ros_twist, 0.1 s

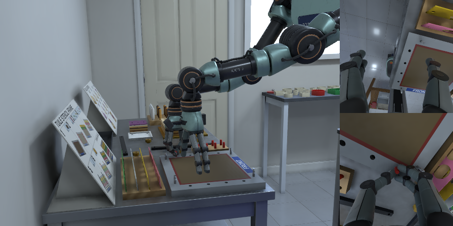R 556 -288 44, 6 8 -100, 93 36 8, 0, tips 0 -9 145, 12 11 147, -12 2 144. L 619 53 128, 0 0 -100, 0 -100 0, 126, tips 0 75 145, 12 -74 147, -12 -74 147. Base. Camera 956 891 450, -30 -93 -20, -95 32 -3

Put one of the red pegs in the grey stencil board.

right_twist: {linear: {x: 0.000, y: 0.000, z: 0.000}, angular: {x: 0.00, y: 0.00, z: 0.00}}
right_gripper: {position: 0.003}
right_thumb: {thumb_x: 0.000, thumb_y: -0.019, thumb_z: 0.000}
right_index: {index_x: 0.000, index_y: 0.015, index_z: 0.001}
right_middle: {middle_x: 0.000, middle_y: 0.015, middle_z: 0.001}
left_twist: {linear: {x: 0.000, y: 0.000, z: 0.000}, angular: {x: 0.00, y: 0.00, z: 0.00}}
left_gripper: {position: 0.126}
left_thumb: {thumb_x: 0.000, thumb_y: 0.000, thumb_z: 0.000}
left_index: {index_x: 0.000, index_y: 0.000, index_z: 0.000}
left_middle: {middle_x: 0.000, middle_y: 0.000, middle_z: 0.000}
cmd_vel: {linear: {x: 0.000, y: 0.000}, angular: {z: 0.00}}
